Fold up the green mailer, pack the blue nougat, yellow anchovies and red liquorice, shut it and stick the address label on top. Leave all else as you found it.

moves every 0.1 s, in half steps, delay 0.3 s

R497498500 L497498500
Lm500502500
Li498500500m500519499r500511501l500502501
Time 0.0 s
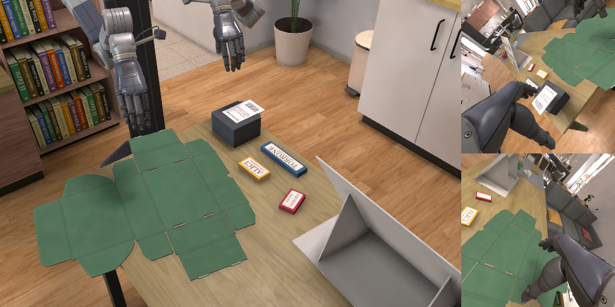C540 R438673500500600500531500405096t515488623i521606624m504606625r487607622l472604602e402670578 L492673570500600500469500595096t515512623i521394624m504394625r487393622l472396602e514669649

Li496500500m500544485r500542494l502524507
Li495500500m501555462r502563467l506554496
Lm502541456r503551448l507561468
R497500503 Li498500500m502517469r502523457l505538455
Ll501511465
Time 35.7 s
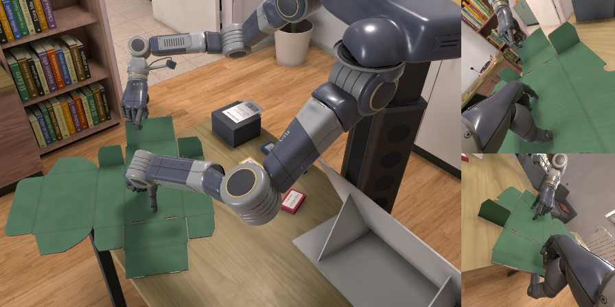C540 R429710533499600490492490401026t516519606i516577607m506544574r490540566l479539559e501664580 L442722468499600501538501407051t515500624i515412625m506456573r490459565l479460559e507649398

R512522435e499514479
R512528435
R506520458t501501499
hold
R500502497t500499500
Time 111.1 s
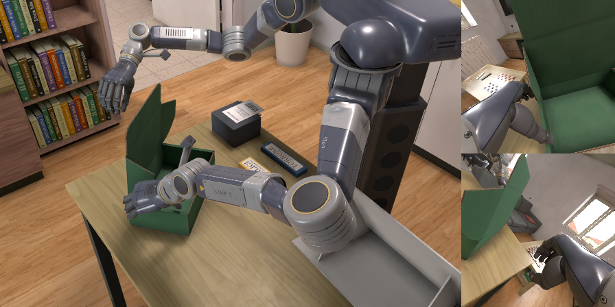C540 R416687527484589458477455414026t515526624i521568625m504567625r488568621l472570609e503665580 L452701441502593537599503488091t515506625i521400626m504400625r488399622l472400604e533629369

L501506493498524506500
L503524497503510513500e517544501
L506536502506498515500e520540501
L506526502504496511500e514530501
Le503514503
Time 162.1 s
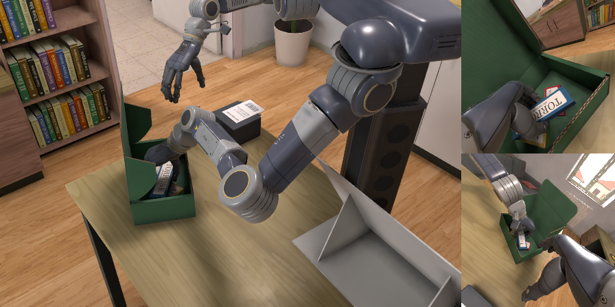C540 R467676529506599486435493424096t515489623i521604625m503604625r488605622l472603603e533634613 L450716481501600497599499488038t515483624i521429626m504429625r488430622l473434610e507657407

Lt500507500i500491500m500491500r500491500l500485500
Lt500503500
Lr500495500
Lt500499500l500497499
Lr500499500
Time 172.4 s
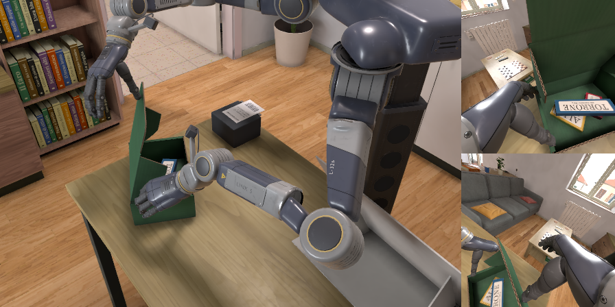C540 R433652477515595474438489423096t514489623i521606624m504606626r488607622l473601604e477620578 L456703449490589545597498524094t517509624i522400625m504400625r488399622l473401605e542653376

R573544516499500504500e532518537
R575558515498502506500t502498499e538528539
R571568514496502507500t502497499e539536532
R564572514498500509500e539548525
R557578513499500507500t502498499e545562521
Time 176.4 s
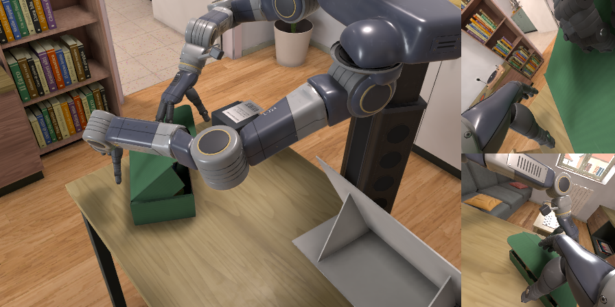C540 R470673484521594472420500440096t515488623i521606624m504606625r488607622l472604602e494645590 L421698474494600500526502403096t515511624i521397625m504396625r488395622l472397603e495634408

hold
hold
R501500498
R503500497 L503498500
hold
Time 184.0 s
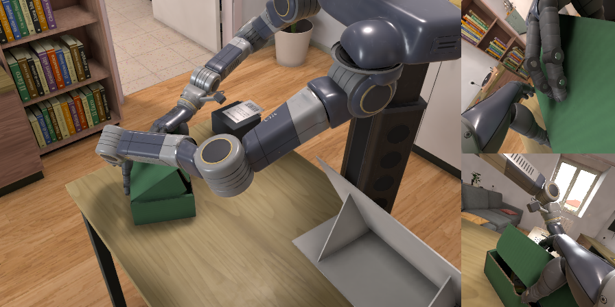C540 R456696481489586450427459445096t515487622i521606624m504606625r488607622l472604602e516664591 L426709475493600499524501403096t515510624i521395624m504396625r488395622l472397603e496640409

Rt497504500 Li501500500
Rt497504500
Lt503501500i501500500
Li500499500
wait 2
Li500501500
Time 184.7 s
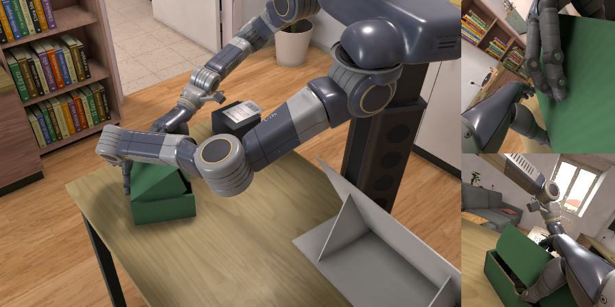C540 R456696481490586450427459445096t516489622i521606624m504606625r488607622l472604602e516664591 L426709475493600499524501403096t515510624i521396625m504396625r488395622l472397603e496640409

hold
Li501500500
R500500500 Li501497499
hold
Li501496499
Li501496499
Li501496499
Li501497499
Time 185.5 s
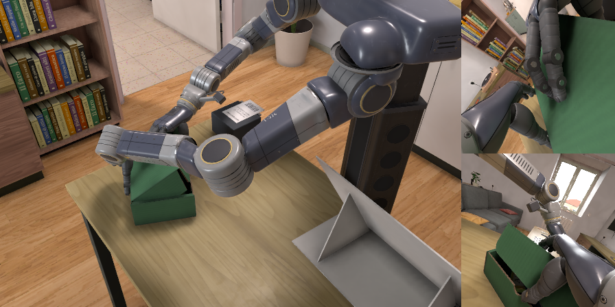C540 R456696481490586450427459445096t515489622i521606624m504606625r488607622l472604602e516664591 L426709475493600499524501403096t515511624i521398626m504396625r488395622l472397603e496640409

hold
hold
Li501500500
hold
hold
Li501500500
hold
hold
hold
hold
hold
Li501500500
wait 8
Li500501500
hold
Li500502500
R501498498502496504500 Li501502501
R505496494509490515500 Li501504501
R508496491512486523500t496504500
R509496492514484524500
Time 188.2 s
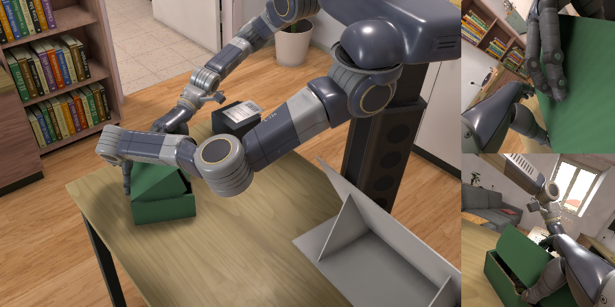C540 R456696481490586450427459445096t515489622i521606624m504606625r488607622l472604602e516664591 L426709475493600499524501403096t515510624i521398625m504396625r488395622l472397603e496640409

R509496492515484526500 Lt503500500i500504501
R509498492517484527500t494504501 Li500505502
R508502491520488519500i500498501
R505508488525496508500 Li501502500
R500512487531502500500i502495502 Lt501499500i501500499
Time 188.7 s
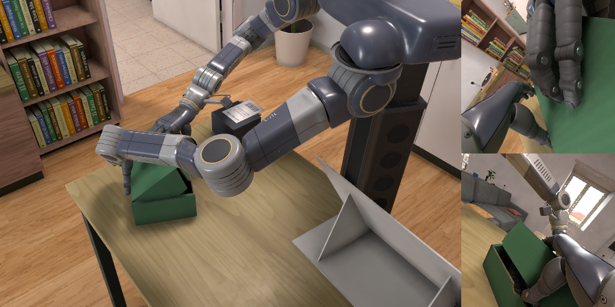C540 R457696479479588458442454433096t515491622i521607623m504606625r488607622l472604602e514663591 L426709475493600499525501403096t516511623i521402626m504396625r488395622l472397603e496640409

R499514489535504498500i502492503 Lt500499500i501497499
R500516490532504495500i503489504 Li501493498
R504516493527502489500t497504500i503488504 Li502491497
R505512497522500482500t498503500i502491503 Li502490497
R510510500519498477500 Lt500499500i502490497
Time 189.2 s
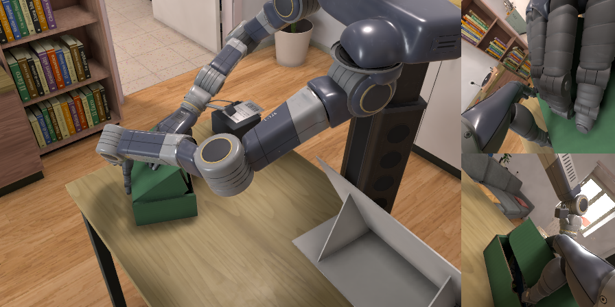C540 R457697478472594478447466422096t514489622i520612621m503607625r488607622l472604602e507664584 L426709475493600499525501403094t517510623i520407628m504396625r488395622l472397603e496640409

R510512500514498473500t498502500i501492502 Li502490497
R510512500514498470500e453464482 Lt499499500i501490497
R510512500516498471500i501490503e454464480 Li501492497
R510514500516498471500i500489503 L503498500502502501500t499501501i501494498
R510512500512498476500t499500501i500490503m502497501
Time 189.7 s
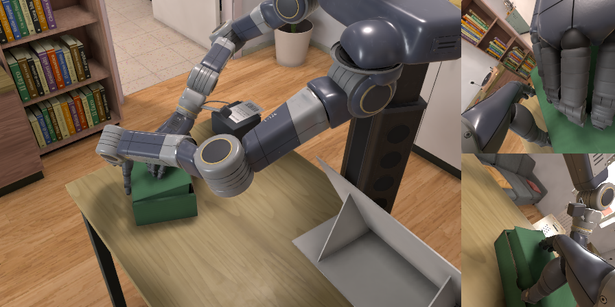C540 R459700477488599495443489419096t516489622i521606624m503607625r488607622l472604602e495660578 L426709475493600499525501403096t516509623i521399626m504396625r488395622l472397603e496640409

Rt502497501i499504499 Lt500501500i501499499
Ri499510497m503496502 Li501501500
Rt502498500i499512497m503495503 Li501502500
Ri500507498m504494503 Li501502501
Rm504493503 Li500504502
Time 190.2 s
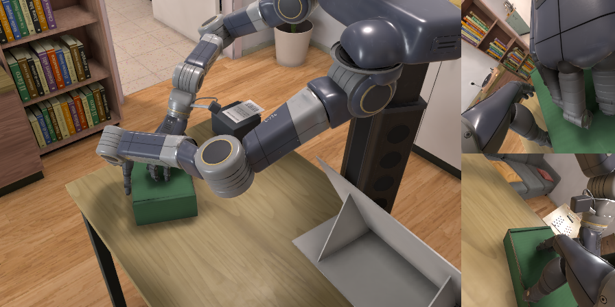C540 R461701477505600503443506418096t513490623i522594627m502610624r488607622l472604602e488654575 L426709475492600500524502403096t515510624i521392623m504396625r488395622l472397603e496640409

Li500506502
Rm504492502
Li500505501
Rm504491502 Li500504501
Li500505502
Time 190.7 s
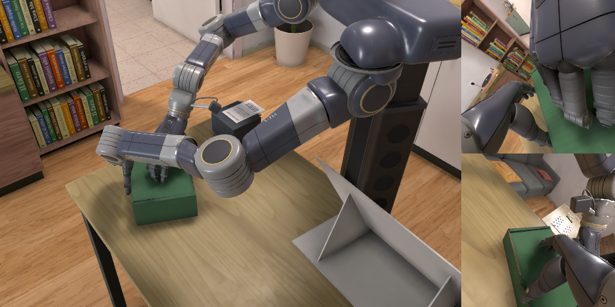C540 R461701478505600503443505418096t515488623i521606624m503609625r488607622l472604602e488654575 L426709475493600500524502403096t515510623i521396625m504396625r488395622l472397603e496640409

Rm504491503 Li500505502
Rm504490503 L503498500i501503500
Li501501500
Li501498499
Rm503489502 Li501493498
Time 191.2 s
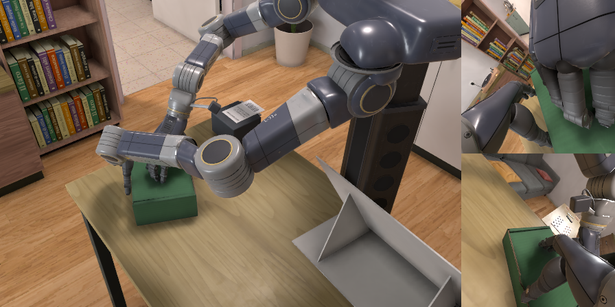C540 R460701478505600503442505418096t515488623i521606624m504609625r488607622l472604602e488654575 L426709475493600500524502403096t515510623i521404627m504396625r488395622l472397603e496640409

Li501491497
Rm503489502 Li501490497
Li501489496
Li501489496
Li501490496
Rm500495502 Li501491497
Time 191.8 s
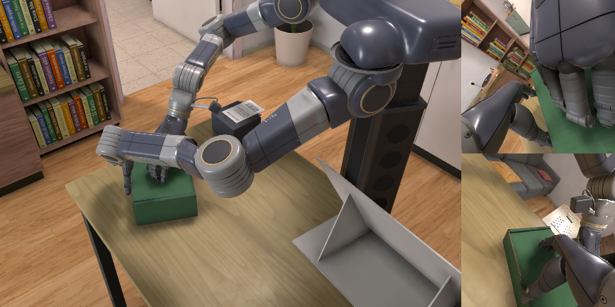C540 R461701477505600503443505418096t515488623i521606624m505605625r488607622l472604602e488654575 L426709475492600500524502403096t515510623i521403627m504396625r488395622l472397603e496640409

hold
Rm500496502
Rm500497502 Li500498499
Rm500497502
R506512502t500502500i500495501m499494501r500497500l500498501 L500496500t500496501i500502501m500502500r500502500l500502501
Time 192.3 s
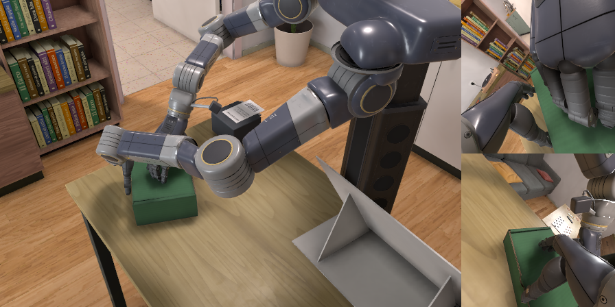C540 R461701477505600503443505418096t515488623i521606624m506603625r488607622l472604602e488654575 L426709475492600500524502403096t515510623i521393624m504396625r488395622l472397603e496640409

R507494504t500510501i500485501m499489500r500489500l500492504 L494464498500498500500t500486501i500512502m500511500r500510500l500508504
R511472506504498495500t500514501i500485501r500488500 L489424491500496500500t500485501i500518502m500512500r500511500l500508504
R510462519487492503500t500515501i500488500m499489500r500489500l500494503 L514426467501488498500t500488500i500515501m500512500r500511500l500507503e514460449
R508470538467488512500t500513500i500488500m500489499r500488500l501494503 L553454442505480497500t500490500i500512500m500512500r500511500l500509503e545472410
R506480546453486519500t500513500i500488500m500488500r500488500l501488503 L577472429508476496500t500488500i500512500m500512500r500511500l500509502e567486397
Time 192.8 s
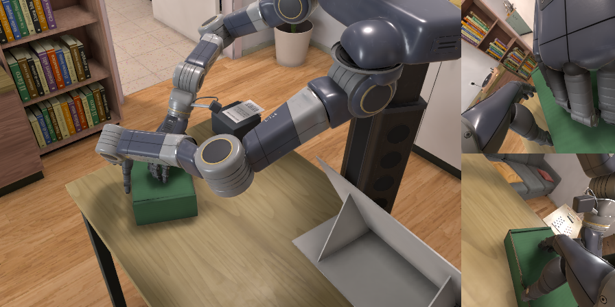C540 R461700478506600504443507418093t515492624i521599625m505600626r488602622l472601604e487654575 L426706475493600500525502403093t515505624i521395624m504399625r488399622l472400605e496639408

R506482546451484522500t500513500i500488500m500488500r500488500l501491502e609508588 L581476430509474495500t500487500i500512500m500512500r500511500l500514501e576488405
R503484541456486518500t500512500i500488500m500488500r500488500l500488500e585488570 L569480438508476496500t500489500i500512500m500512500r500512500l500513500
R498488537464490515500t500510500i500489500m500488500r500488500 L556484448505482497500t500491500i500512500m500512500r500512500l500512500
R498492534469492513500t500509500i500495500m500495500r500489500l499496498e568508525 L549486453505484497500t500501500i500501500m500501500r500508500l500506500
R496494536469492513500t500502500i500497500m500495500r500495500l499492499e597556492 L552486452507482495500t500501500i500501500m500501500l500502500
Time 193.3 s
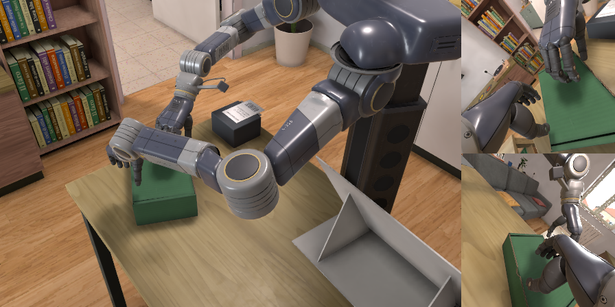C540 R463693486495597474454475415051t515513624i521578625m504581626r488583622l473584610e507656593 L438693461495600504542506409050t515485625i521420625m504419626r488417622l472416609e509631386

R500490534463488516500t500503500m500497500r500496500l500495500 L559484447507480495500t500496500i500504500m500504500r500504500l500504500
R502486535461486519500i500497500m500498500l500493500 L556484451505482497500t500495500i500505500l500503500
R501484540457486521500t499500500i500499500m500499500r500499500l500499500 L533490470t500498500i500502500m500502500
R500486544454484522500t500501500m500499500l500498500 Lt500493498i500504499m500502499
R497490547451482522500t500501500l500499500 Lt500498500i500502500m500501500
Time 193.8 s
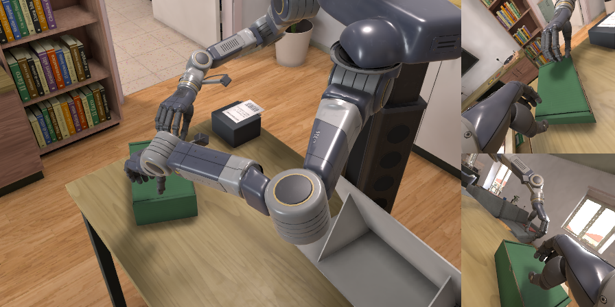C540 R462690495487582444467443425030t515524625i521568625m504569626r488569622l472573609e532665596 L453689447497600509558509419036t515479625i521428626m504428626r488430622l472427609e528629372

R497492542458484520500e492528460 Li500501500m500501500
R502494523475492511500e490512484
hold
hold
hold
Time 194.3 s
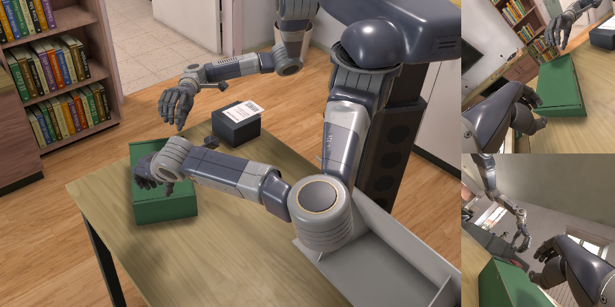C540 R461686505483548414490412453027t515526625i521567626m504567625r488568622l472570609e543679579 L457688443497599510561510422025t515473624i521433625m504432625r488432622l472430609e533628369

B499500498
B495500490
B487499477
B479499463
B472499451
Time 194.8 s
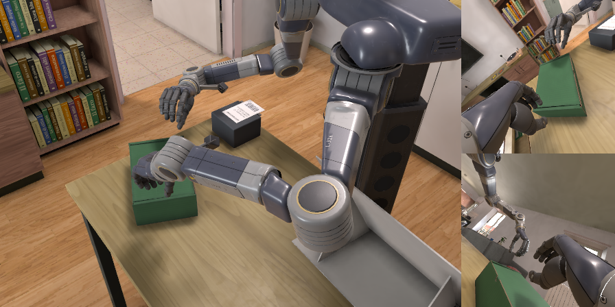C540 R461685506483545412491411456026t515526625i521567626m504567625r488568622l472570609e543679579 L457688443497599510561510421026t515474625i521433625m504432625r488432622l472430609e533628369

B467500440
B463500433
B460500428
B459500427
B460500428
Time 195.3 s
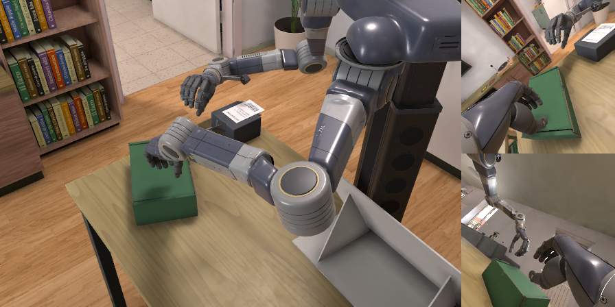C540 R476685524470545416485411457026t515526625i521567626m504567625r488568622l472570609e568679584 L463688463498599510548510413026t515474625i521433625m504432625r488432622l472430609e527628378

B463500432
B467499439
B473499449
B479499462
B486500475
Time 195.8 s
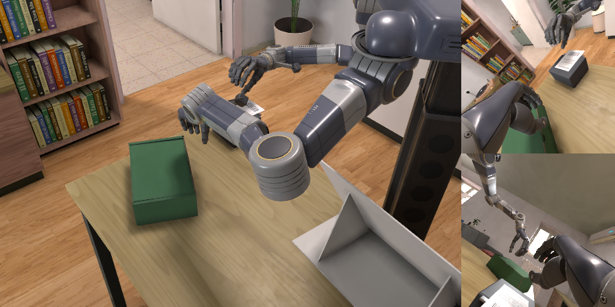C540 R510685551449545427474411463026t515526625i521567626m504567625r488568622l472570609e614679584 L480688496501599510523510403026t515474625i521433625m504432625r488432622l472430609e519628397

B494500489
hold
hold
hold
hold
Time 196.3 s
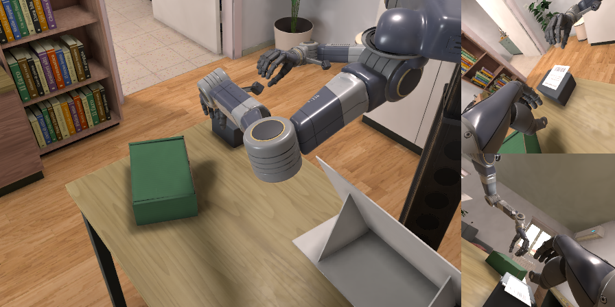C540 R528685560440545434469411467026t515526625i521567626m504567625r488568622l472570609e635679580 L492688509503599510511510401026t515474625i521433625m504432625r488432622l472430609e517629406

hold
hold
hold
hold
R503538503
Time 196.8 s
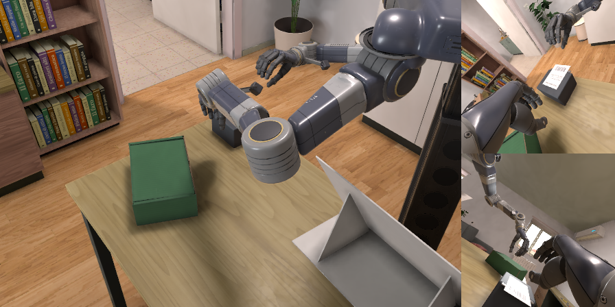C540 R527685560440545434469411467026t515526625i521567626m504567625r488568622l472570609e635679580 L491688509503599510511510401026t515474625i521433625m504432625r488432622l472430609e517628406

R505576507
R506590508500502500500e479510491
R508584506e480506499
R505552504
R502518501
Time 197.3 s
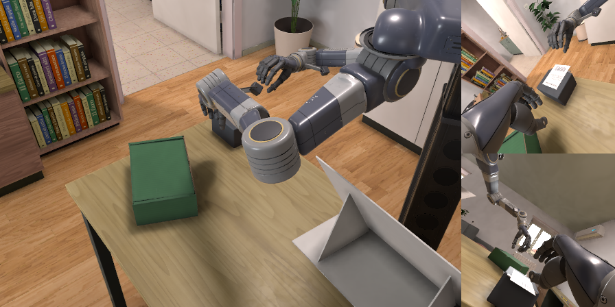C540 R527693561440545434469411467026t515526625i521567626m504567625r488568622l472570609e633681578 L491688509503599510511510401026t515474625i521433625m504432625r488432622l472430609e517628406

hold
hold
hold
hold
R483506483t500503500i500498500m500499500r500498500l500498500
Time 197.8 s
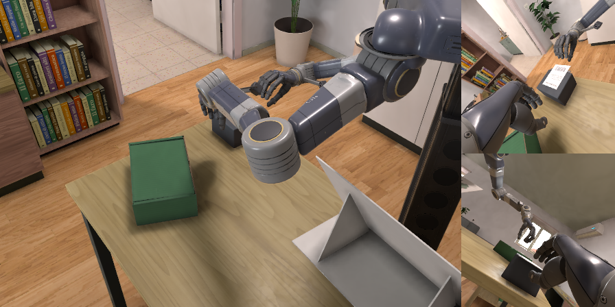C540 R528705562439545434469411467026t515526625i521567626m504567625r488568622l472570609e630682578 L491688509503599510511510401026t515474625i521433625m504432625r488432622l472430609e517628406

R465510471t500508498i500496499m500498499r500493500l500493500
R463508469t500505500i500494500m500495500r500495500l500495500
R471504476t500504500m500495500r500494500l500495500
R477500478i500496500m500496500r500494500l500495500e483500504
R480498481t500503500i500495500m500495500l500495500e485498506
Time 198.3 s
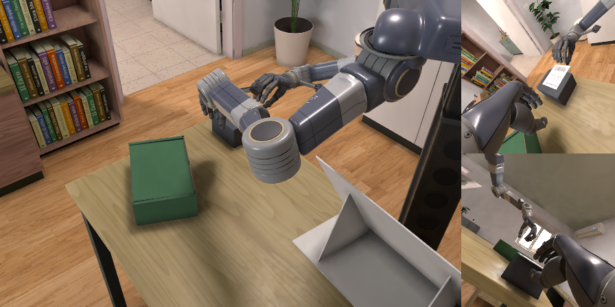C540 R523707558440545434469411467019t515531624i521564625m504566625r488564622l472566609e627682578 L491688509503599510511510401026t515474625i521433625m504432625r488432622l472430609e517628406

R488500490t500504500i500495500m500495500r500494500l501495500
R497500497t500504500i500497500m500495500r500494500l501495500
Rt500504500i500501500m499500500r500500499l500495500
Rt500504500m500501500r500501499l500495500
Rt500504500
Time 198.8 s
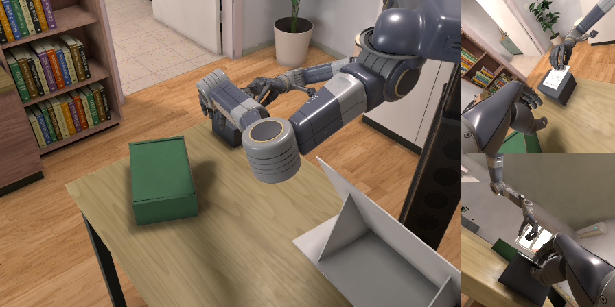C540 R517707554440545434469411467008t515535624i521558626m504558625r488556622l472559609e622682578 L491688509503599510511510401026t515474625i521433625m504432625r488432622l472430609e517628406

R503498500t500504500
R504486501i500498500m500499500l500501500
R507474504t500504499i500496499m500498499
R511464506t500507497i500493498m500496499r500499500l500501500
R515460510t500508497i500493498m500496499l500499500e521494507
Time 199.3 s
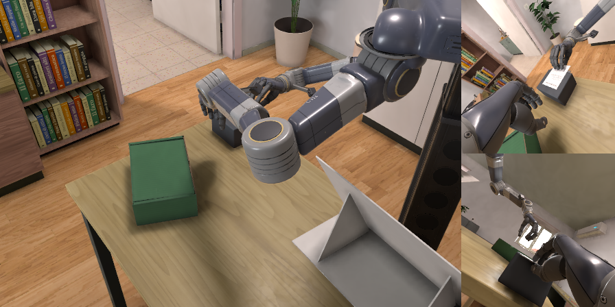C540 R517707554440545435469411467004t515541624i521559626m504559626r488557622l472553609e622683578 L491688509503599510511510401026t515474625i521433625m504432625r488432622l472430609e517628406

R520452514t501508497e526492509
R524446518t501508497m500497499r500499499e528492507
R523442516497500500500t501509496i499495498r500498499e526492506 L503498500
R520434514494500501500t501510496i499494498m500496498e523490506
R515420510490502500500r500499500e522490505
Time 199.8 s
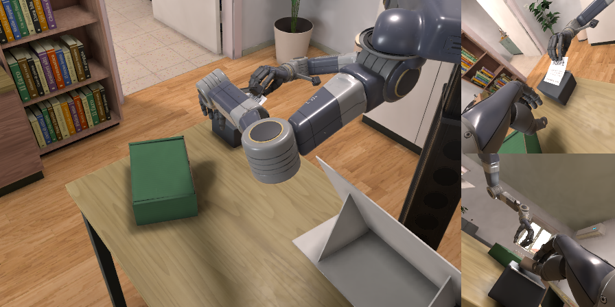C540 R521696556439546435469411467000t515544623i521555625m504556625r488556622l472553609e627682579 L491688509503599510511510401026t515474625i521433625m504432625r488432622l472430609e517628406

R511416506487502497500e519492505
R507446501488502498500i500493497e510496503
R503480500e502500501
hold
hold
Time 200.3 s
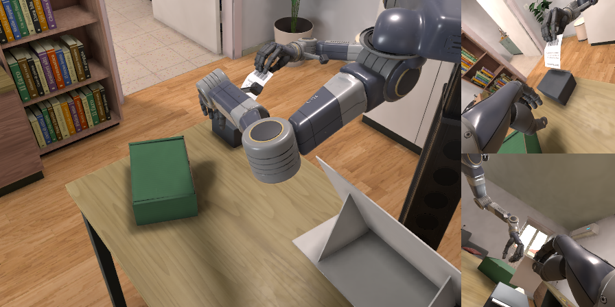C540 R524677559439542432467409474000t515544623i521555625m504556625r488555621l472553609e634679580 L491688509503599510511510401026t515474625i521433625m504432625r488432622l472430609e517628406

R471490463504510495500 L472500464500492500500
R442480426507520488500e488508490 L442502429498484499500
R432472410509524486500e479506501 L430504412498480499500
R430472412510524488500e466500516 L432504413497480497500e526500472
R432476416510524488500e448490540 L432504418497480497500e519500480
